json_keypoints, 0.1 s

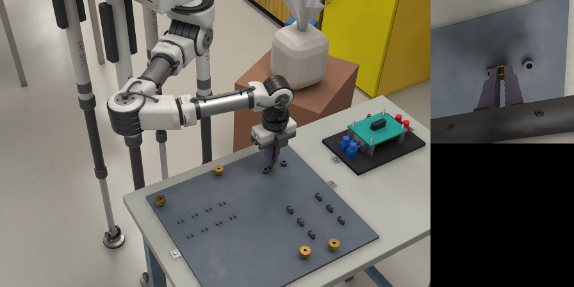R 593 -38 36, 0 0 -100, 26 97 0, 8. Base. Camera 1258 -885 1038, -54 52 -66, 70 72 0
{"arm": {"points": [593.3, -37.7, 155.7, 589.2, -51.7, 35.8, 596.4, -24.3, 35.7]}, "base": [0.0, 0.0, 0.000]}

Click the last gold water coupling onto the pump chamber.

{"arm": {"points": [593.3, -36.2, 168.7, 590.2, -46.4, 48.7, 595.4, -26.7, 48.7]}, "base": [-0.1, 0.0, 0.000]}
